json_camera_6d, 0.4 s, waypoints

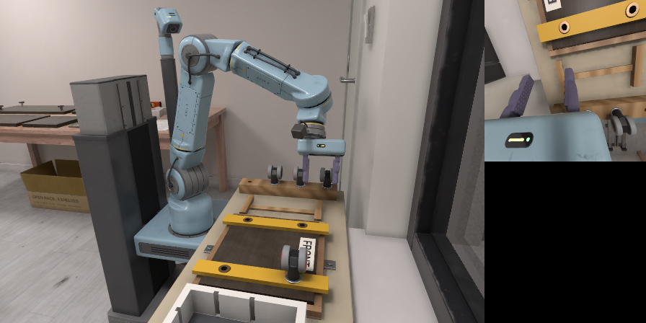R 151 36 719, -8 99 -14, -97 -5 25, 53. Camera 388, -4 -94 -33
{"arm": {"position": [0.151, 0.036, 0.719], "rotation": [-0.244, -0.158, -0.957, -0.966, -0.046, 0.254], "gripper": 0.053}}

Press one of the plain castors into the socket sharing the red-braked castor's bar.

{"arm": {"position": [0.203, -0.002, 0.836], "rotation": [-0.247, -0.168, -0.954, -0.965, -0.049, 0.258], "gripper": 0.053}}
